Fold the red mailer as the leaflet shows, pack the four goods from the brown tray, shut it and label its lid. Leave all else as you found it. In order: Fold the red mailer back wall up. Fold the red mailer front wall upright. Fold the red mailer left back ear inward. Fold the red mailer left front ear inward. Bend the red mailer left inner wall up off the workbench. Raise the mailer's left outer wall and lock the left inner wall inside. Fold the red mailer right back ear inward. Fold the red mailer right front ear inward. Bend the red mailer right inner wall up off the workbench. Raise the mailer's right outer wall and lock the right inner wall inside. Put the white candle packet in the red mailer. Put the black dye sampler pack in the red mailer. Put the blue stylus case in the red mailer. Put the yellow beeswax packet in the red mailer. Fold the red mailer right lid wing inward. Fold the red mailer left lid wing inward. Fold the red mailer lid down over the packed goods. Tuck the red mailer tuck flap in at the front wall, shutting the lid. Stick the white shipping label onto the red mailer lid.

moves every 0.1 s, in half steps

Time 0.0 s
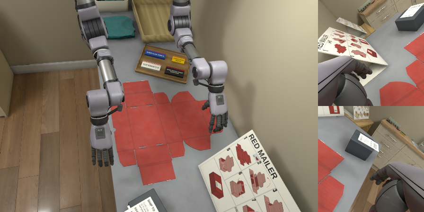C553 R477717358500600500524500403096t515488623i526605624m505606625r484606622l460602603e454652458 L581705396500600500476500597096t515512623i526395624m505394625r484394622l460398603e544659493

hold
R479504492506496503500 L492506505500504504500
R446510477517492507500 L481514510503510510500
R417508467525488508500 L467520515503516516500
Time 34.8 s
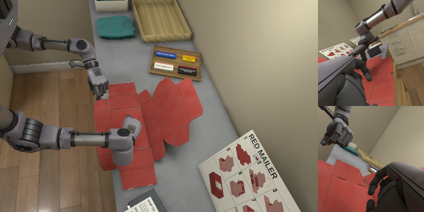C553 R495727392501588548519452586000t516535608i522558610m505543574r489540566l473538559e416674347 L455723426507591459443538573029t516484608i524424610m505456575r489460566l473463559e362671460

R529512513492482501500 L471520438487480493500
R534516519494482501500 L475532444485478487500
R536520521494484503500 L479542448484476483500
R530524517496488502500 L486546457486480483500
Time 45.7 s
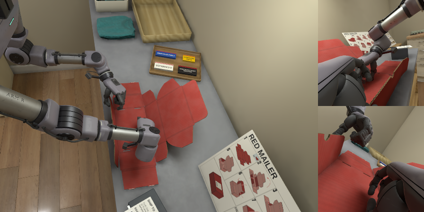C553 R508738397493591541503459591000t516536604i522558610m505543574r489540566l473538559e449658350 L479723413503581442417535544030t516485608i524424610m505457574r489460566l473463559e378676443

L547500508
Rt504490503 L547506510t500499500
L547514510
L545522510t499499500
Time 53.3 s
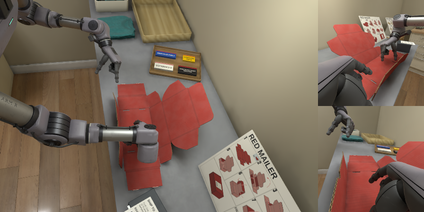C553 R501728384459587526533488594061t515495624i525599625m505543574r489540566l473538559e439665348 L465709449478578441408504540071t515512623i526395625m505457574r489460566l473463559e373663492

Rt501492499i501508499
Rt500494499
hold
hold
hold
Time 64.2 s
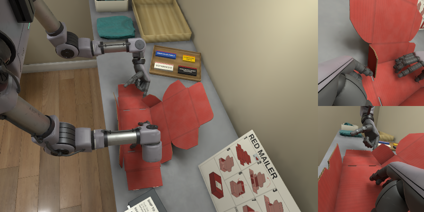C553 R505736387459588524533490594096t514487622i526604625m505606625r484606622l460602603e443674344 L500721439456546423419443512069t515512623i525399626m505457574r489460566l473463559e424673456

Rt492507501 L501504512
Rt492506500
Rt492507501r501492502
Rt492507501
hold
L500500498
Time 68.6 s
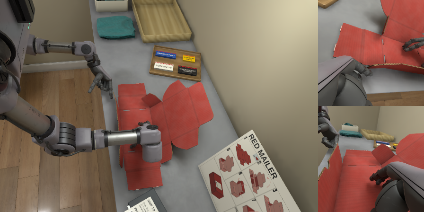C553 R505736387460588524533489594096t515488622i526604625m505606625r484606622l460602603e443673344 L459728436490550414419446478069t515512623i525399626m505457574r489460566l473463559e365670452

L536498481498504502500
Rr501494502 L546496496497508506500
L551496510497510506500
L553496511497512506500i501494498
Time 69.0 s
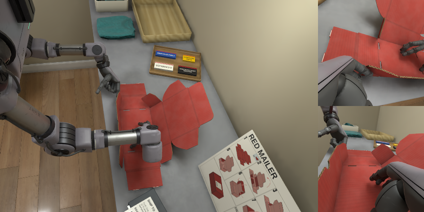C553 R505736387460588524533489594096t515488623i526604625m505606625r484606622l460602603e443673344 L469727435483548414420442484068t515512623i525401626m505457574r489460566l473463559e377674450

L554496503497514508500i501493498
Rr501494501 L551496491499514506500i501491497
L548496478499514506500i501492497
Rr500495501 L539498466499514506500
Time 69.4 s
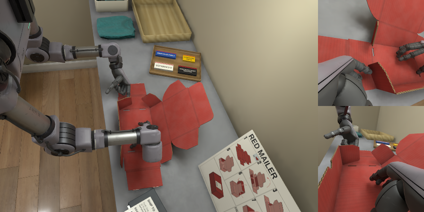C553 R505736387460588524533489594096t515488623i526604625m505606625r484606622l460602603e443673344 L478726433472545415422438493072t515512623i526394624m505457574r489460566l473463559e394677449

L531502459500518504500
L520506456500526504500
L514506459500532504500i500500501
L507506467498536504500
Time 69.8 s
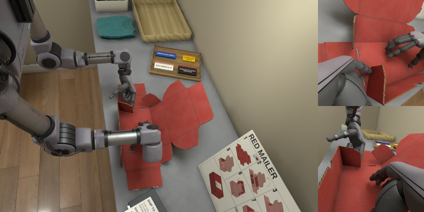C553 R505736387460588524532489594096t515488623i526604625m505606625r484606622l460602603e443673344 L483727423453544423424436509073t515512623i526391623m505457574r489460566l473463559e408677441

L500506476499536506500i500502501
L496504482499536506500i500502501
L497502490498522502500i500502501
L498500504500494498500i500502501
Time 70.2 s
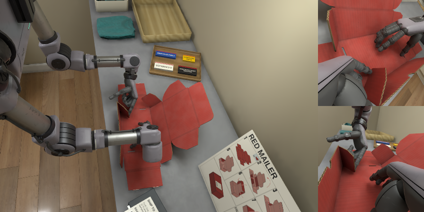C553 R505736387460588524532489594096t515488623i526604625m505606625r484606622l460602603e443673344 L483727420438541433429434525072t515512623i526394624m505457574r489460566l473463559e419675438

L497498516502470496500i500502501
L492496525502462496500
L490496529502462496500i500502501
L487496537502464496500
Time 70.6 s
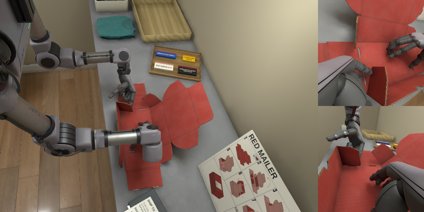C553 R505736387459588524533489594096t515488623i526604625m505606625r484606622l460602603e443673344 L483727425458544421423436506071t515512623i526395625m505457574r489460566l473463559e407677442

L480496542500472496500
L470496543500480496500i500499500
L473498533500490496500
L483500518
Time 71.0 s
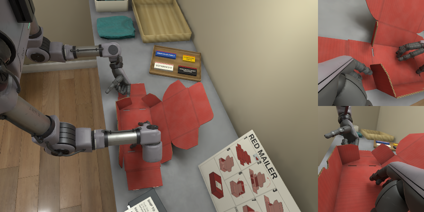C553 R505736387460588524533490594096t515488623i526604625m505606625r484606622l460602603e443673344 L478726434472545415421438493071t515512623i526396625m505457574r489460566l473463559e395677449

hold
Rt492505500
Rr500495501
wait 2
R492518499502502502500 L498502502
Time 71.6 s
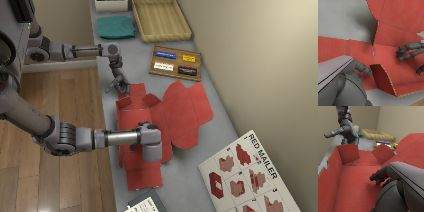C553 R505736386459588524532490594096t515488622i526604625m505606625r484607621l460602603e443673344 L478726434472545415421439493071t515512623i526396625m505457574r489460566l473463559e394677450

hold
hold
Rr501495502
hold
hold
Rt493505500
hold
hold
Rt493506501
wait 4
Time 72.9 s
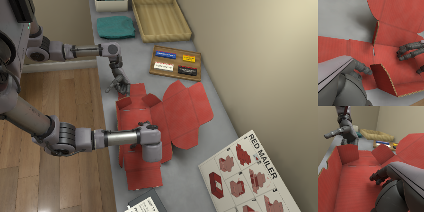C553 R505736387460588524533490594096t515487622i526604625m505606625r484606622l460602603e443674344 L478726434472545415421439493071t515512623i526396625m505457574r489460566l473463559e394677450

hold
Rt494506500
hold
hold
Rt494506501
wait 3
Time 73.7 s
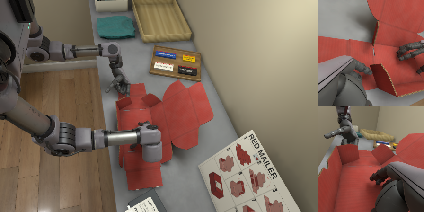C553 R505736387459588524533490594096t515487622i526604625m505606625r484606622l460602603e443673344 L478726434472545415421439493071t515512623i526396625m505457574r489460566l473463559e394677450

hold
hold
Rt494506501
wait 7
L499480530505512493500t500494501i500504501
L499460560509526489500t500491501i499507501
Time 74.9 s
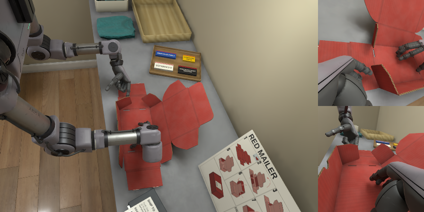C553 R505736386459588524533490594096t515488623i526604625m505606625r484607622l460602603e443673344 L478723438468548418419441497066t515509624i526398625m505457574r489460566l473463559e394677453

L502456570511532487500t500488501i499509501
L503466560511532485500t500489499i499510500
L508478541509532483500t500489494i499510496
L510488527509532483500t500489489i499510492
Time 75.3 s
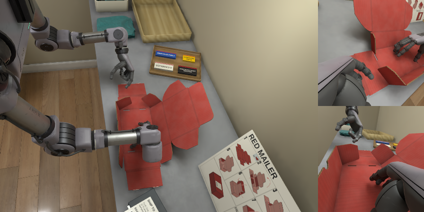C553 R505736386460588524533490594096t515488622i526604625m505606625r484606622l460602603e443673344 L479717450456559432414451514044t515493621i524413624m505457574r489460566l473463559e399675465

L514498517511530483500t500490486i499509488
L517502513510530481500t500496493i500507489
L519504510508530481500t500496494
L519506510509530483500t500498499i500502500
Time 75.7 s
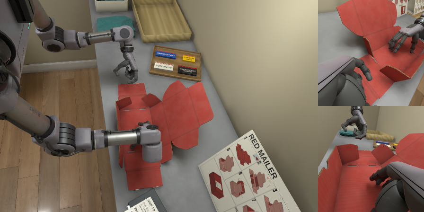C553 R505736386460588524533490594096t515488622i526604625m505606625r484606622l460602603e443674344 L483718453452568445412461528032t516486611i524421612m505457574r489460566l473463559e407674465

L521506510510532481500t500490497i499508499m500500498r500500498l500499499
L519506508510530481500t500499500i500501499m500500501r500500499l500500501
L519508508510530481500t500494498i499507495m500500499r500500498l500500499
L519510506508530481500t500504500i500497498m500500501r500500501l500500501
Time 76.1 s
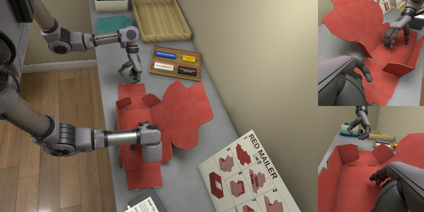C553 R505736386460588524533490594096t515488623i526604625m505606625r484606622l460602603e443674344 L488720456452580464417472548023t516480608i523427609m505457573r489460565l473462559e414674462

L519510506508530479500
Rr500495501 L515512507508530479500
Rt494505500 L512510505506530479500
L511510507506530481500
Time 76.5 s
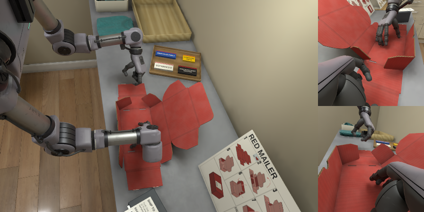C553 R505736386459588524533490594096t515488623i526604625m505606625r484607621l460602603e443673344 L492722458458588479426481565029t516484609i524423609m505457574r489460566l473462560e419673460

L509512507506532479500
L507512507506530479500
L503510508504530480500
L501508508502530480500
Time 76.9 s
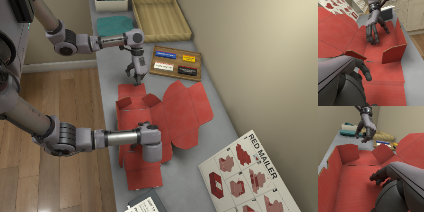C553 R505736386459588524533490594096t515488622i526604625m505606625r484607621l460602603e443673344 L494725460469595491441489580029t516484609i524423609m505457574r489460566l473462560e421673459

L499508510500530478500
L499508510500528478500
Rr501494502 L497508510500530478500
L497508510498530478500
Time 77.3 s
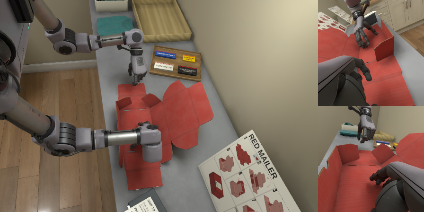C553 R505736386459588524533490594096t515488622i526604625m505606625r484607621l460602603e443673344 L494727462484599496460498592029t516484609i524423609m505457574r489460566l473462560e420673461

L497510510496528480500
L497514510498528478500
L497524510498526480500
L497538508497522484500
